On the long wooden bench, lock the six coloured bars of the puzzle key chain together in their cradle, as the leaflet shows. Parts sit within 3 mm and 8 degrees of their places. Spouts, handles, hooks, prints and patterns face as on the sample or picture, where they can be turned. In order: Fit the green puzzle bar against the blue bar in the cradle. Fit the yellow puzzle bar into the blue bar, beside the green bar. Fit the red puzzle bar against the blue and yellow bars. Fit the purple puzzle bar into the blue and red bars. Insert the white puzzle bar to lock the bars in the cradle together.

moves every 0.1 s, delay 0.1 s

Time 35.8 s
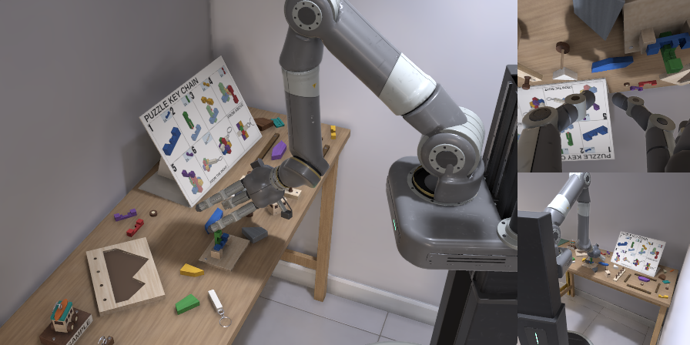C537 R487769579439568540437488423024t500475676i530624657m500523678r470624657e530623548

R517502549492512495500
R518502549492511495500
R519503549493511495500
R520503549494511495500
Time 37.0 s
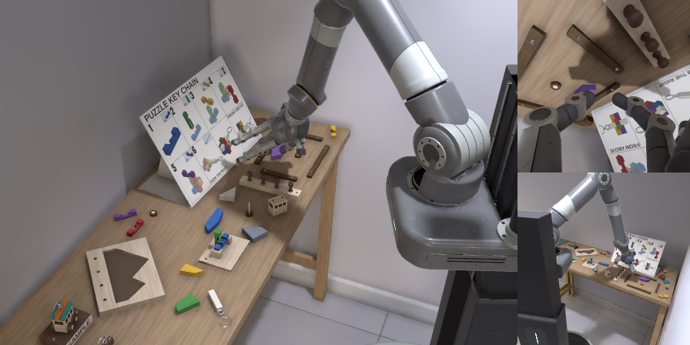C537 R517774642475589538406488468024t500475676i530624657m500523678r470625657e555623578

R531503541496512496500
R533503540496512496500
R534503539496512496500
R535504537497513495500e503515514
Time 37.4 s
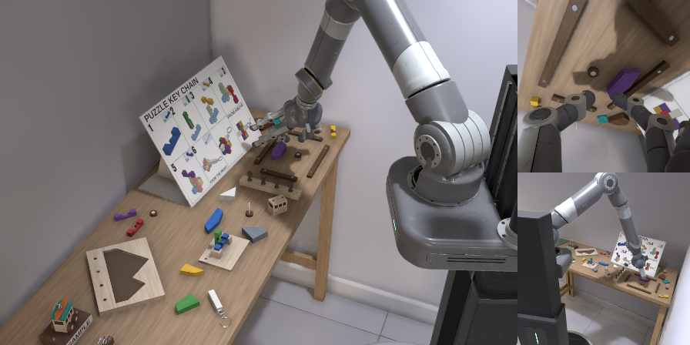C537 R531776660487593535401492486024t500475676i530624657m500523678r470625657e561628587

R536503536497512495500e501516512
R538503533498510496500
R538504530499508497500
R535504525499505498500
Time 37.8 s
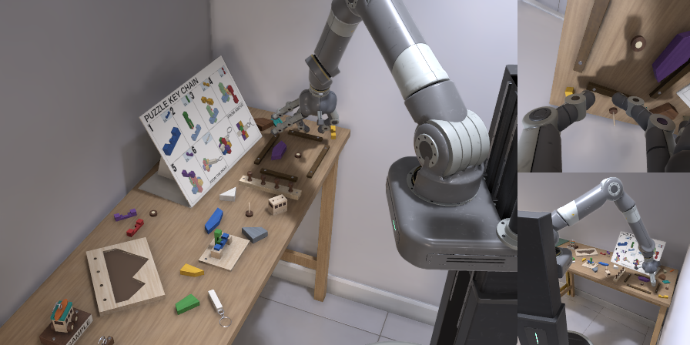C537 R545777674498595532400498503024t500475676i530624657m500523678r470625657e564635593

R528504519
R518503513
R510503508
R504502504501500500500
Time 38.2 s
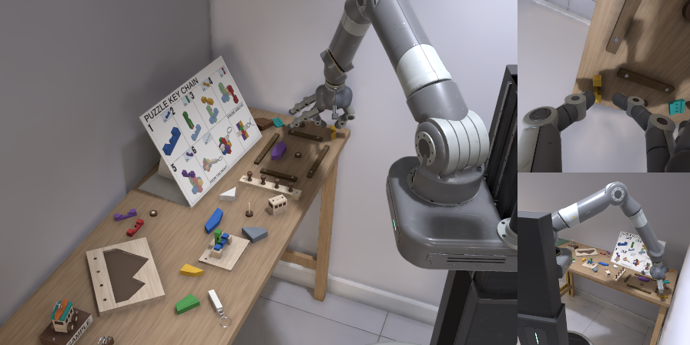C537 R560779684503595530400500509024t500475676i530624657m500523678r470625657e571639599

hold
hold
hold
R501505498
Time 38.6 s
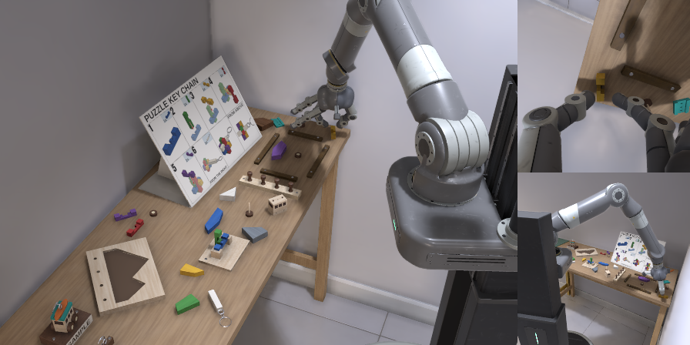C537 R561780685502595531400500509024t500475676i530624657m500523678r470625657e572640600

R503512497500499500500
R503515497500498500500
R502514498500498500500
R501512499
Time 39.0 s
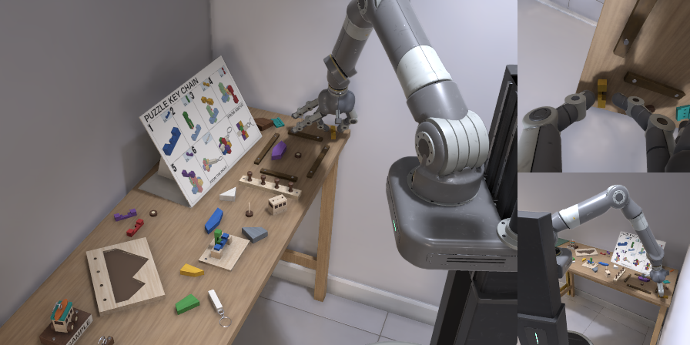C537 R562784684502595531400500507024t500475676i530624657m500523678r470625657e572642601

R500509500
R500505500
hold
hold
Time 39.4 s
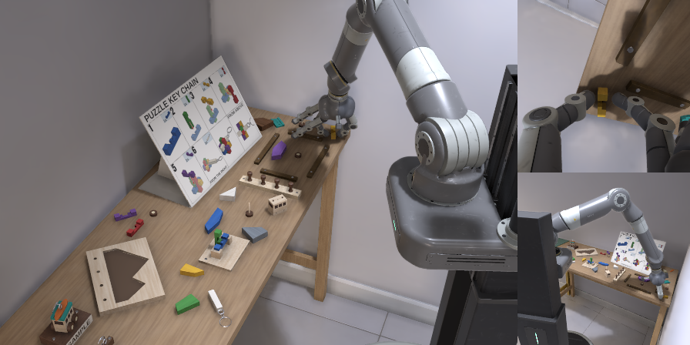C537 R562788684502595531400500507024t500475676i530624657m500523678r470625657e572645602

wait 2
R500501499t500504500m500495500
R500502499
R500502500t500504500
Rt500504500m500495500
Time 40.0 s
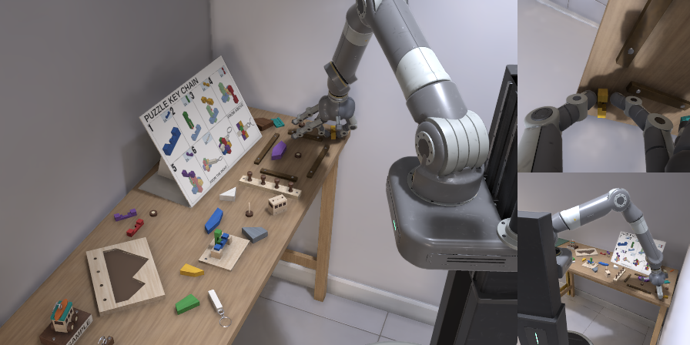C537 R563789684502595531400500507018t500478676i530624657m500519678r470625657e572645602

Rt500504500m500495500
Rt500504500m500495500
Rt500499500m500499500
Rt500502499i500499501m500496498r500499501
R499500500t500505498i500496504m500491496r500494505
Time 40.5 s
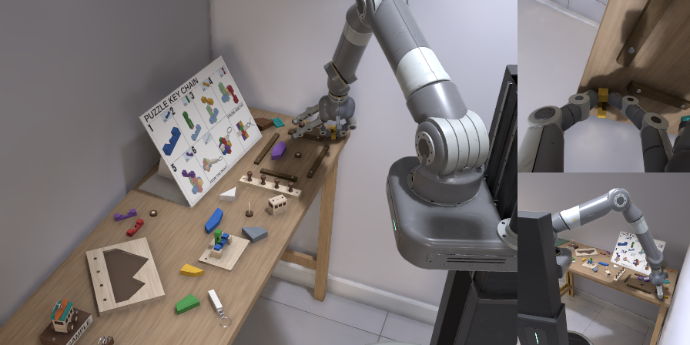C537 R563788684502595531400500507012t500480676i530624657m500515679r470625657e572645602

R500495500t500508497i500493506m500489495r500493506
R500490499i500492506r500492506
R500489499t500505498i500492506m500494498r500492506
R498492497500502500500t500503499i500492506m500497499r500492506
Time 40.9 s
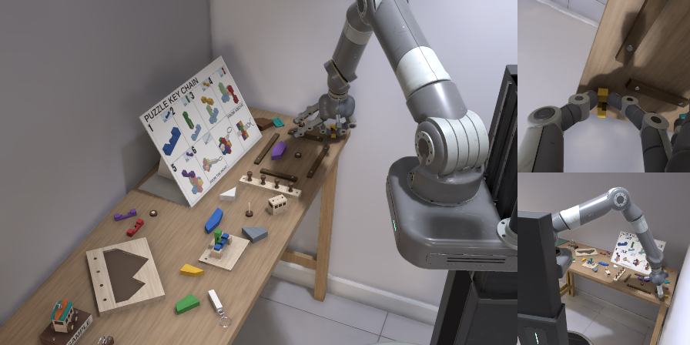C537 R562786684502595531400500507010t500481675i530618662m500514677r470618662e572643602

R493492491499507501500i500492505r500492505
R487491484498512502500i500493505r500492505
R484492478498516503500i500494504m500495498
R483493475497518503500t500504499i500495503m500494498r500496503
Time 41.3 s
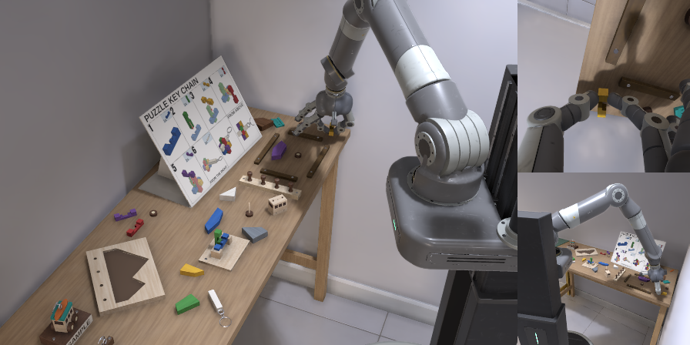C537 R560783680503596529401498516011t500481675i530609668m500515678r470609669e569640598

R484494474497519503500t500505498i500494503m500493497r500495503
R484495474497519503500t500506498i500493504m500492497r500493504
R483494472498518502500i500493504m500490497r500493504
R482494470498518502500t500507497i500493503m500489496r500493503
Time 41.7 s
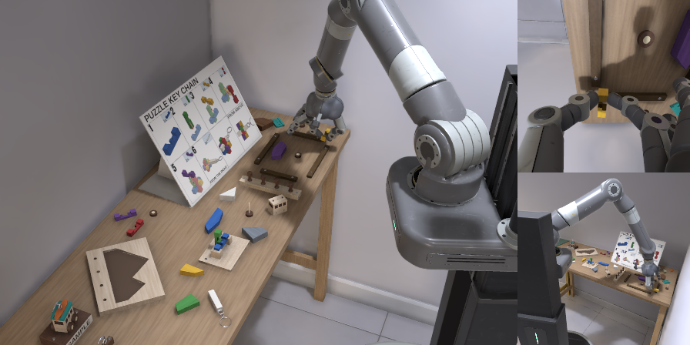C537 R552780669506597525410494544010t500481675i530603672m500514677r470603672e559636591

R481494468498519502500i500495502r500495502
R481494467497519502500m500490496
R481494464497519502500t500507498i500499501r500498501
R481493463498518502500
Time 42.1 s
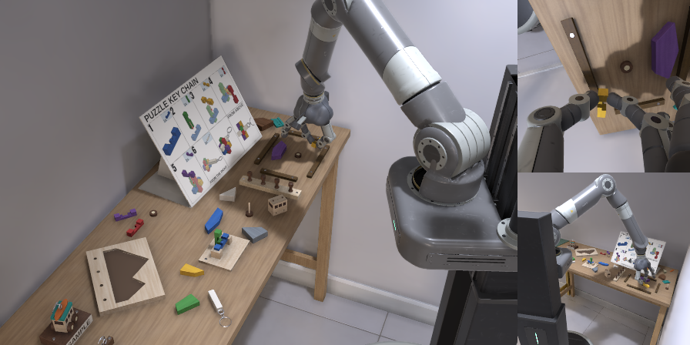C537 R544777655509598520427493568010t500481675i530596675m500514678r470596676e549632582

R480493462498518501500
R480494461498518501500
R480494460498519501500
R481493460498519501500
